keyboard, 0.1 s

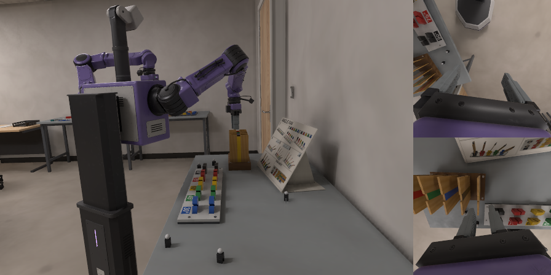R 140 235 1481, 0 100 -1, 14 -1 -99, 30. L -309 64 1588, 0 100 0, -84 0 54, 94. Base. Camera 472, -1 19 98, 100 5 0

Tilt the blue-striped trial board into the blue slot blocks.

R> d5 f3 w22 e2
